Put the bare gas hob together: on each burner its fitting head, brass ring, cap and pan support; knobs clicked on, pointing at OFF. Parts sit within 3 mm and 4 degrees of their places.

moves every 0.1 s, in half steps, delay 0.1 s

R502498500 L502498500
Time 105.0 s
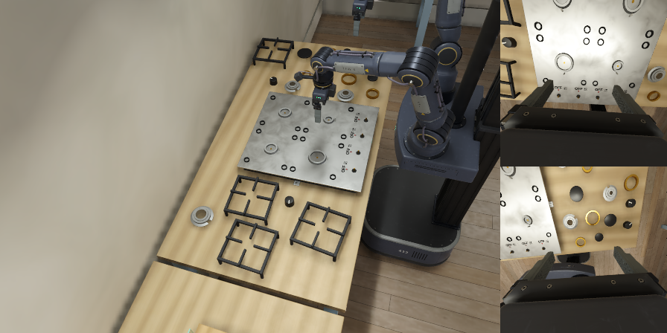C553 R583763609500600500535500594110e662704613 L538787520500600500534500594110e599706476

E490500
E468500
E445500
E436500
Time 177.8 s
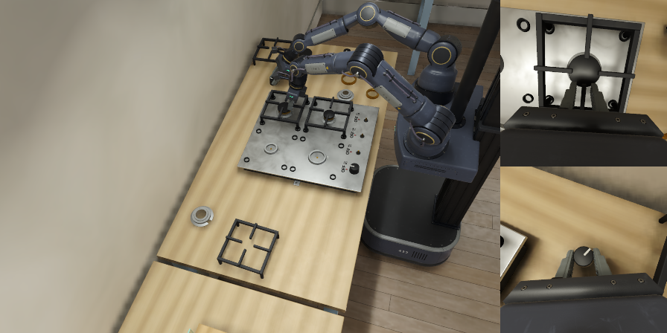C553 R490843628441580488481500598034e598768632 L510824565480598507532500595026e572728513

hold
R503468497500498500500 L502470495500496500500
R506436493 L505440490500492500500
R512412487500496500500 L511422472500488500500
R520408480500494500500 L518424455500484500500
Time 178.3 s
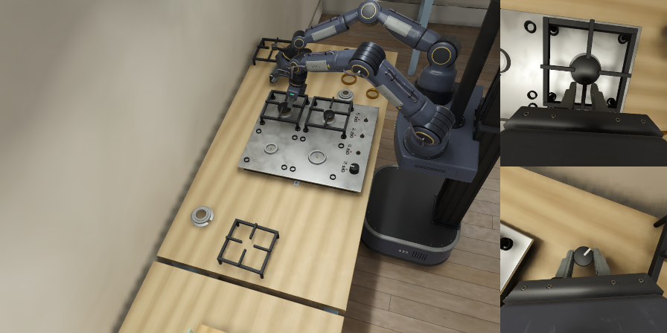C553 R491837628441580488480500598034e600763632 L510818564479598506529500596026e574725512

R530410466500494500500e531436504 L521430435499480498500
R542420451500494500500e535432502 L524442421499480498500
R555440435500494500500e539428496 L528456409499480498500
R564464425500494500500e539432490 L532470405499480498500
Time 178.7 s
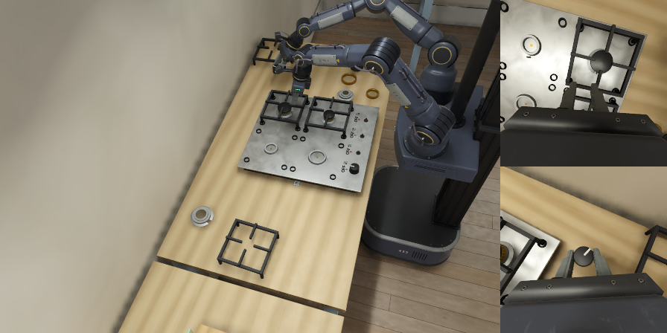C553 R495820623441580486476500597034e607748632 L514805553479598503518500598026e582715502

R570484419500494500500e535438485 L530480402499480498500
R574494416500494500500 L531486397499478498500
R572498416500494500500 L533492397499478498500
R570500419499492498500 L532496401499480498500
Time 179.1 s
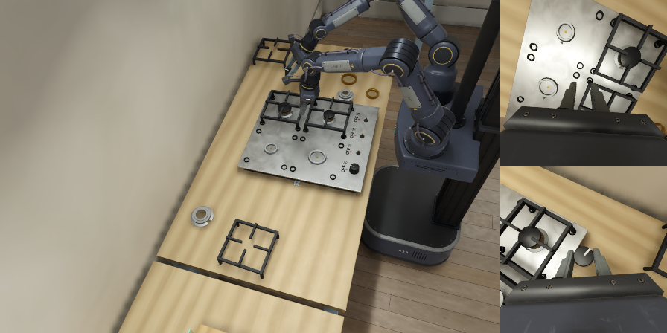C553 R511814604442579483472500596034e615733629 L521799530480598500500500600026e591708489

R572500416499492498500 L533498398499480498500
R572498418500494500500 L531500399500480500500
R572498418500494500500 L532500401500480500500
R572498416500494500500 L533498403499480498500
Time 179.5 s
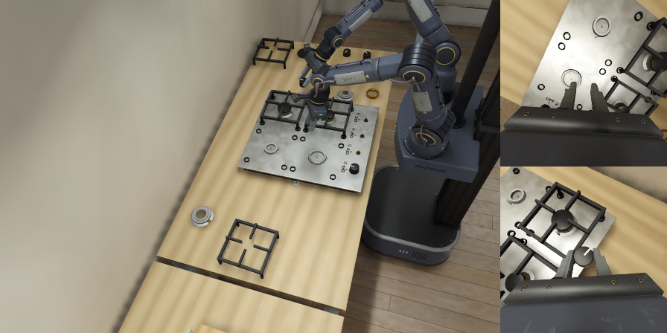C553 R526814586443580480467500594034e621722620 L527798508481598497485500599026e601705477

R570500419500494500500 L529498411499482498500
R570500419499494498500 L526498418499484498500
R570500419499494498500 L522498432499486498500
R572498418500494500500 L518498449500488500500
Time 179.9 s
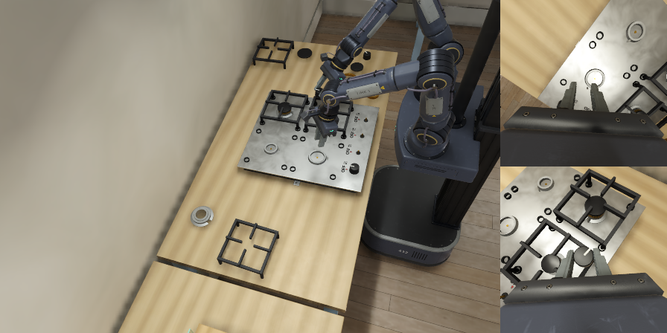C553 R542814568444580477463500593034e626712605 L533798488482598495472500596026e610704469

R574498418500494500500 L511500471
R572498418500494500500 L505498492500498500500
R570500419500492500500 L503498501
R572500418500492500500
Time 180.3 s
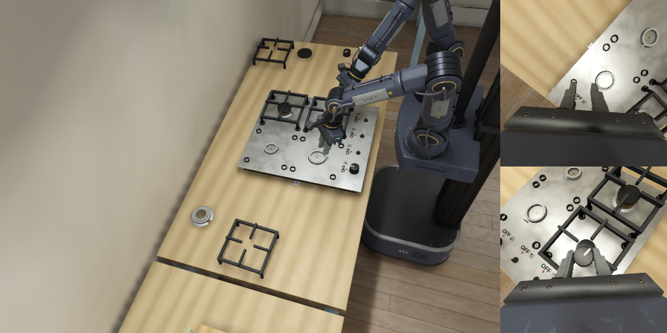C553 R557813551445580475459500591034e633705586 L536798481483598494466500594026e613704466

R574504418500494500500
R571510421500494500500
R563524428500494500500
R550536444500494500500
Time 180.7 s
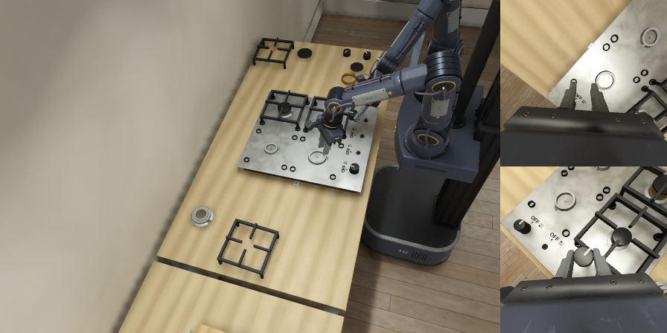C553 R572815533446580472455500589034e644703566 L536798481483598494466500594026e612704466

R534544464
R519544482500496500500e499528434
R509528495e494518462
hold
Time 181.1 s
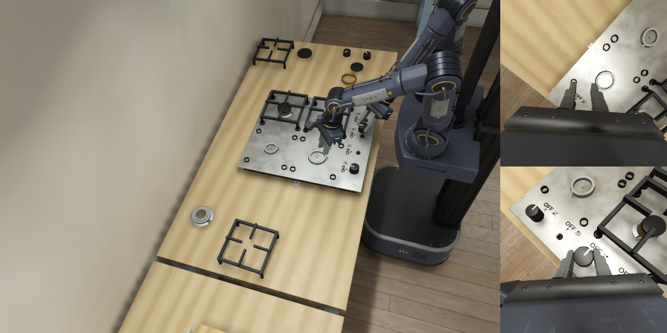C553 R579822525447580471452500588034e647708549 L536798481483598494466500594026e612704466

hold
hold
hold
hold
hold
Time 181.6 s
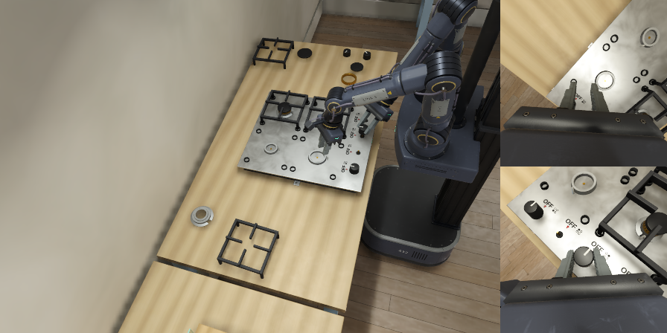C553 R579825524447580471452500588034e647709547 L536798481483598494466500594026e612704466

L503498503
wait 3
R503508503
R504518505
R503522503
R503520501
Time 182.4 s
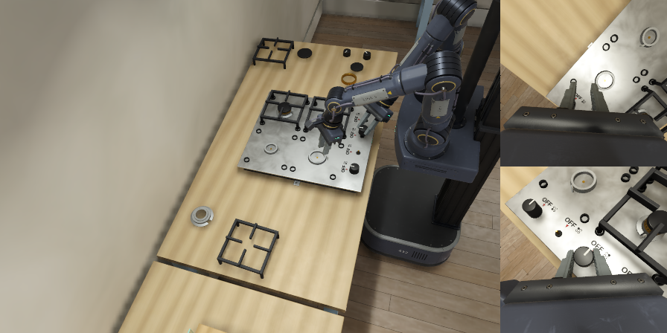C553 R580827525447580471452500588034e646710545 L536798481483598494466500594026e612704466

R503522501
R503522501
R503520501
R503516501
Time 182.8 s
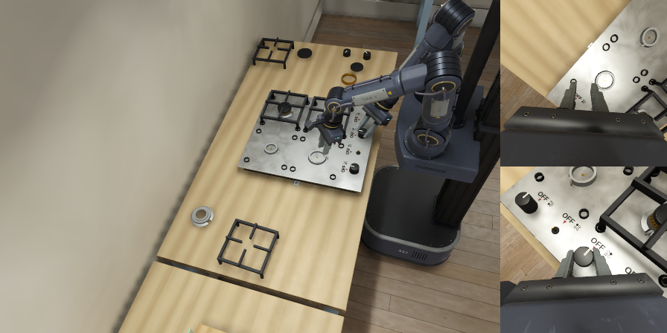C553 R579832524447580471452500588034e643714540 L536798481483598494466500594026e612704466

R504516501
R504520501
R504520501
hold
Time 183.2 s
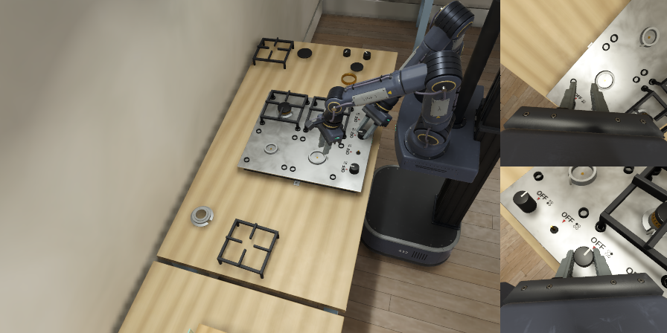C553 R579833525446579470452500588034e643715538 L536798481483598494466500594026e612704466

hold
R504512501
R504506501
R504502501
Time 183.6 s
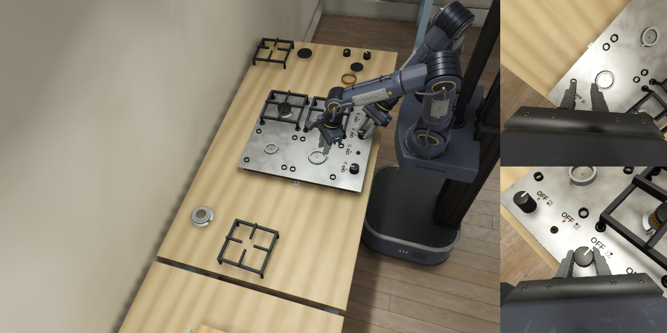C553 R579833525446579470452500588034e643715538 L536799481483598494466500594026e612704466

R504498501
hold
R504498501499498498518
hold
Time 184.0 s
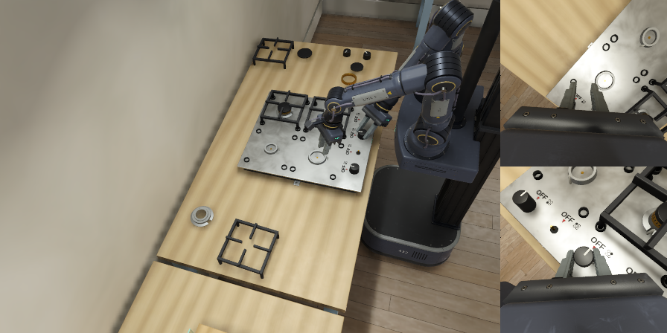C553 R579833525447579471452500588034e643715539 L536798481483598494466500594026e612704466

hold
hold
R503500501500500500500
hold
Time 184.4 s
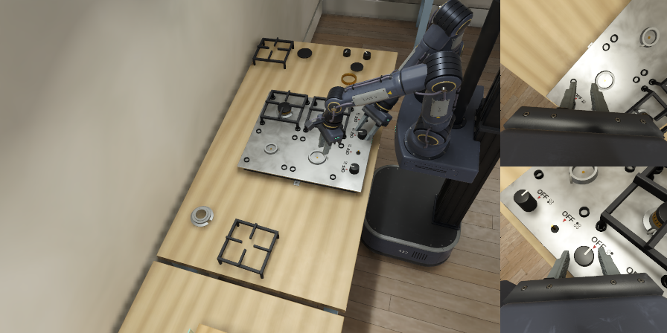C553 R580832525447580470451500587052e642714540 L536798481483598494466500594026e612704466

hold
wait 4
R501500504
hold
hold
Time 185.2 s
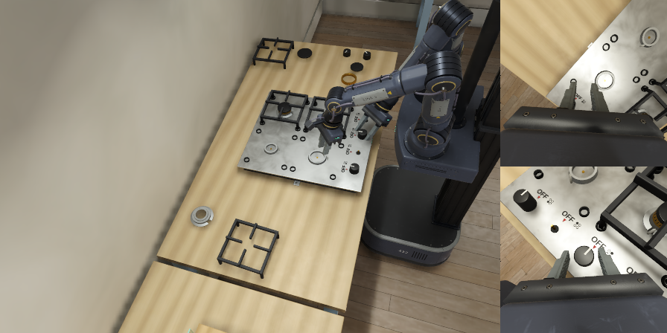C553 R580833525447580470451500587052e642714540 L536798481483598494466500594026e612704466

hold
R503468503 L513502529500504500540
R504438511 L523504562501510497540
R504434541502494495500 L529504585501514496540
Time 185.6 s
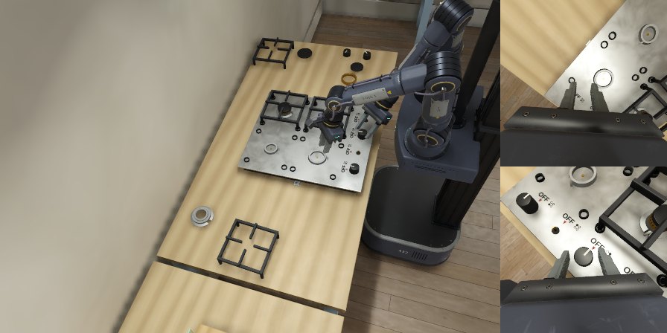C553 R580828525447580470451500587052e643712542 L537799485483598495468500595026e612704466

R506446568505488492500 L533506590501514496540
R503466578505488492500 L530506583501512497531
R506486568505490492500 L525504568501510497500
R505494560506492494500 L521504556501510497500
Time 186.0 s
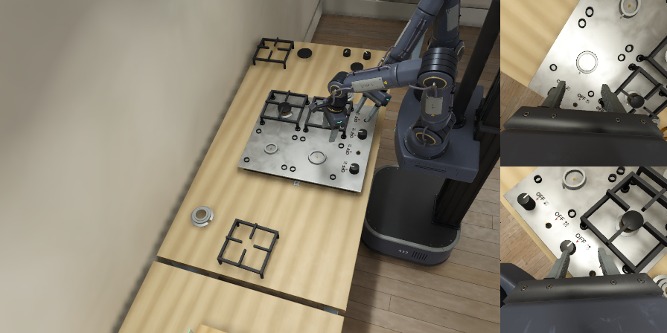C553 R580819539454583469445500584052e643702573 L543800503485599497478500597072e610703469

R505496560504492494500 L521506556501508497500
R504498564504490494500 L524506559501508497500
R503500567504490494500 L523506562501510497500
R504500569506492494500e510522592 L523506564501510497500
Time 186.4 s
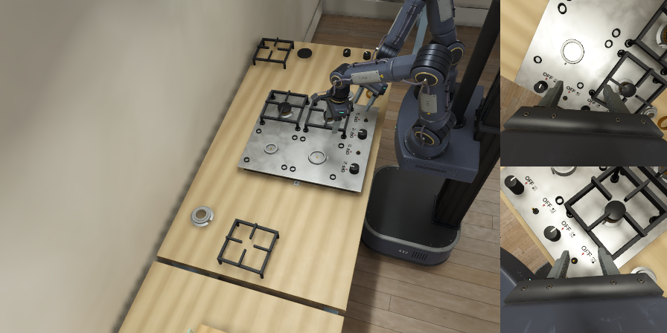C553 R581818552460587470439500579052e640704598 L547802516487599498484500599074e607703474

R505500579505490492500e524520578 L526508571501512497500
R508502591507488491500e532518571 L530510583501514497500
R507502600507486491500e535518562 L532512593501514496500
R506502609509484490500 L534514600501516496500
